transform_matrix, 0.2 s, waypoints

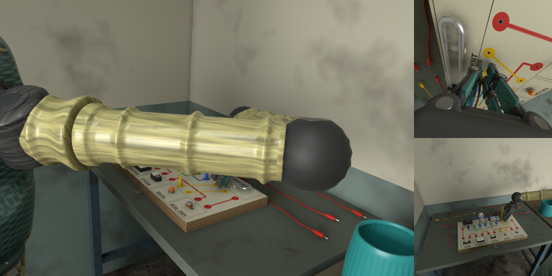R 611 -394 68, 19 34 -92, -88 48 0, 11. Base. Camera -364 -817 566, 85 42 -33, 46 -89 5
matrix: -0.444 -0.876 0.188 0.611 -0.806 0.482 0.343 -0.394 -0.391 0.001 -0.921 0.068; gripper: 0.011
base: 0.000 0.000 0.000

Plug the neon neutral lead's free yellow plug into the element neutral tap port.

matrix: -0.445 -0.876 0.184 0.610 -0.805 0.482 0.346 -0.394 -0.392 0.006 -0.920 0.061; gripper: 0.000
